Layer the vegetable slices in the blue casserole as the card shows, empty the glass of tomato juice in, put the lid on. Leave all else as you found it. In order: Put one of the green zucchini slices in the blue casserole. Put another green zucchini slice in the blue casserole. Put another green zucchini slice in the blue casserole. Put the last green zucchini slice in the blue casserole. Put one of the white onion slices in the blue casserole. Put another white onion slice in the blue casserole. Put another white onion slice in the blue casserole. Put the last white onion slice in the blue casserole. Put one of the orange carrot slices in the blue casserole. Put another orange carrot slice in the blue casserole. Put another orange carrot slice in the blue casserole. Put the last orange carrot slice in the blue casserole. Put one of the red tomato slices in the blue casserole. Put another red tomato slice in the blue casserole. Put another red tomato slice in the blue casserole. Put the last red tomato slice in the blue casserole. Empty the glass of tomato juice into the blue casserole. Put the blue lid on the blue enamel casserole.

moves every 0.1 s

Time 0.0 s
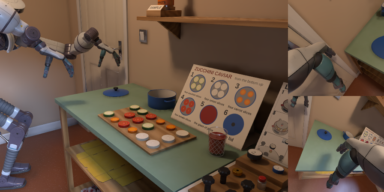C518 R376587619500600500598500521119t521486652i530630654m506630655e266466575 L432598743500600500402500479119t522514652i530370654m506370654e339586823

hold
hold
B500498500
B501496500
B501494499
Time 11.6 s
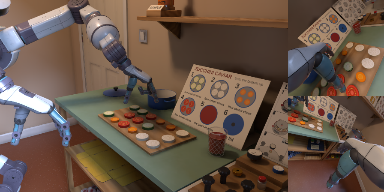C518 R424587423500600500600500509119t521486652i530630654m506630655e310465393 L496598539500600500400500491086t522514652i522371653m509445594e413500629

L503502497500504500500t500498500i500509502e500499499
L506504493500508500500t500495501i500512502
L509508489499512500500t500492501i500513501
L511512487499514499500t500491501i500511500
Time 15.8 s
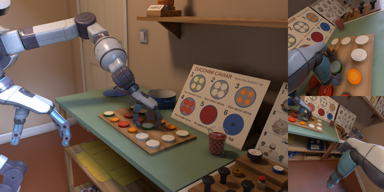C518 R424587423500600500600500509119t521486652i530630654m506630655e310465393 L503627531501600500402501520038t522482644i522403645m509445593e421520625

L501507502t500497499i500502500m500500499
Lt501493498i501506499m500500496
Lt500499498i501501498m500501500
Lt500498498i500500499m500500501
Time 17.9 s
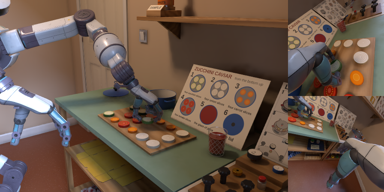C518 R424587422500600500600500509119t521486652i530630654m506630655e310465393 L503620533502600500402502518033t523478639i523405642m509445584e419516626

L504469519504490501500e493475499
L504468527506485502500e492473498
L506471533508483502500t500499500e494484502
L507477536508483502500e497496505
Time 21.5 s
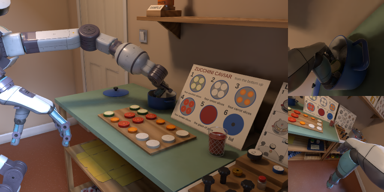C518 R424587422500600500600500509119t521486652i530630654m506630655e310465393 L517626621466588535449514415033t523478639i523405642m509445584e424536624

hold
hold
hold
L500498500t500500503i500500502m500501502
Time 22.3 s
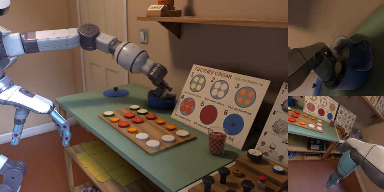C518 R424587423500600500600500509119t521486652i530630654m506630655e310465393 L517624621467588535449514415041t522484648i522399650m509446591e423535624

L502488499
L502483499
L501476499
L499471497e497482502
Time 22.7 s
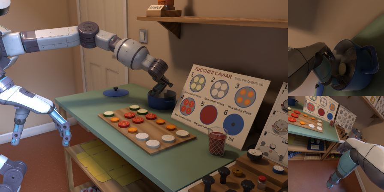C518 R424587423500600500600500509119t521486652i530630654m506630655e310465393 L517617621467588535449514415043t522486649i522398650m509446593e423532625

L493466488497504499500e492471509
L487464476495509498500
L480473464493512498500
L475487456492514498500
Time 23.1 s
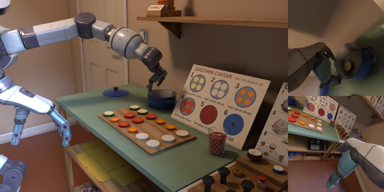C518 R424587423500600500600500509119t521486652i530630654m506630655e310465393 L513604612473590533440510421043t522486649i522398650m509446593e418519631

L473496453491514497500e487484520
L472499453491514497500e489486516
L468500454491515498500e488489518
L464499458490515498500e486491522
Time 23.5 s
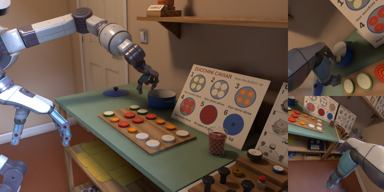C518 R425587423500600500600500509119t521486652i530630654m506630655e310465393 L501603592484595527424505435043t522486649i522398650m509446593e413513639

L458500464490515497500e483494528
L454500470490515497500e481496531
L450500477490515498500e478497534
L447501482490515498500e476500535
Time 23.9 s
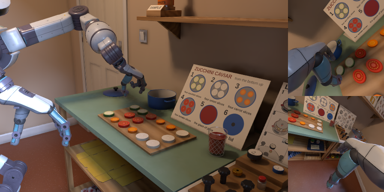C518 R424587423500600500600500509119t521486652i530630654m506630655e310465393 L482602579493598517412502453043t522486649i522398650m509446593e406511651

L446504485490515498500e475505536
L447509486491514498500e477510534
L453520488491514498500e480515530
L461530490492513498500e484520527
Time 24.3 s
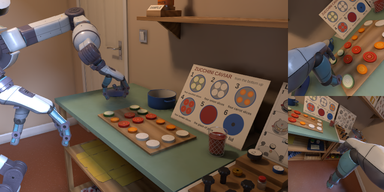C518 R424587423500600500600500509119t521486652i530630654m506630655e310465393 L461606572500600506404502473044t522486649i522398650m509446593e396514665

L475531495494509500500
L489526498
L497517499
L499508499499500500500
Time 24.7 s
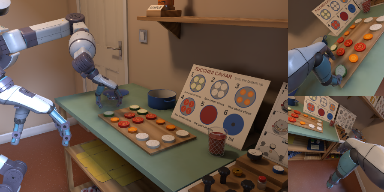C518 R424587423500600500600500509119t521486652i530630654m506630655e310465393 L454617570501600500402501481044t522486649i522398650m509446593e395521669

hold
hold
hold
hold
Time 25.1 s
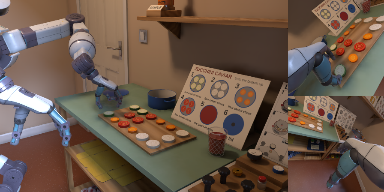C518 R424587423500600500600500509119t521486652i530630654m506630655e310465393 L454617570501600500402501481044t522486649i522398650m509446593e395522669

L498508501
L496516502e502505499
L496519502e503508499
L499515500
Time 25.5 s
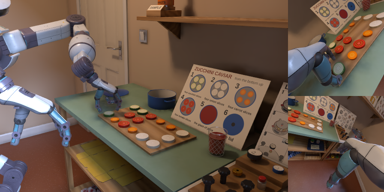C518 R424587423500600500600500509119t521486652i530630654m506630655e310465394 L453622571501600500402501481044t522486649i522398650m509446593e395524669

L500512500
L500509500
L500505500
L500503500
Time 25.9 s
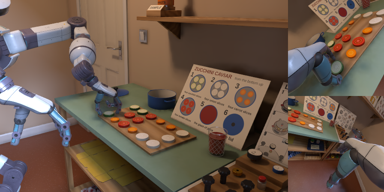C518 R424587423500600500600500509119t521486652i530630654m506630655e310465393 L453626571501600500402501481044t522486649i522398650m509446593e396527669

L500502500
Lt499499500
Lt498499500
hold
L500502500t500498498i500502497
L500506500t502495491i501505492
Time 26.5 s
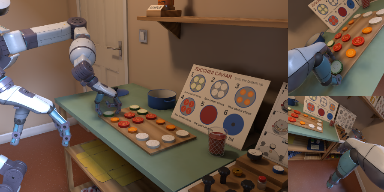C518 R424587422500600500600500509119t521486652i530630654m506630655e310465393 L453627571501600500402501481041t521484648i522400648m509446593e396527669

L500509500501500499500t503495493i501503495
L500508501t501496499i500503500m500500499
Lt501493499i501507499m500500496
Li501507498
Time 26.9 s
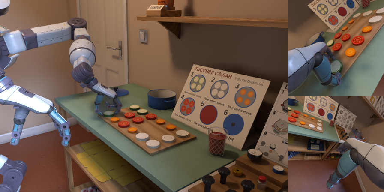C518 R424587422500600500600500509119t521486652i530630654m506630655e310465393 L453628571501600500402502481033t522479642i523405644m509446591e397528668

Lt501491497i501509497m500500496
Li501507498m500500496
L501503500t501493499i501505499m500500496
Lt501495499m500500496
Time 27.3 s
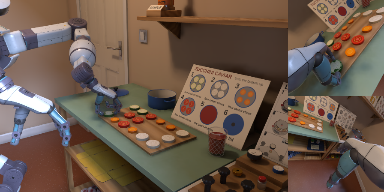C518 R424587423500600500600500509119t521486652i530630654m506630655e310465393 L453628571502600500402502481031t522477641i523407643m509446586e397528668

Li501503499m500500496
Lt501497499i500502499m500500496
Li500501499m500500496
Lt501498499m500499497
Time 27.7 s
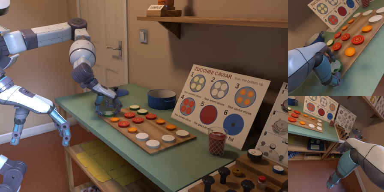C518 R424587423500600500600500509119t521486652i530630654m506630655e310465393 L453629571502600500402502481032t522478640i523406642m509446581e397528668

Li500501499
Lm500499501
L501499501
L501496501m500500502e499495500
L500492500t500498499e499492499
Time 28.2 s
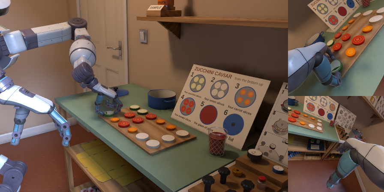C518 R424587423500600500600500509119t521486652i530630654m506630655e310465393 L453628571502600501402502481033t523478639i523406642m509445581e397528668

L500488499m500501502e498491500
L500485500e496492503
L500483500500501500500e495490503
L504479501499502500500m500500501e492489506
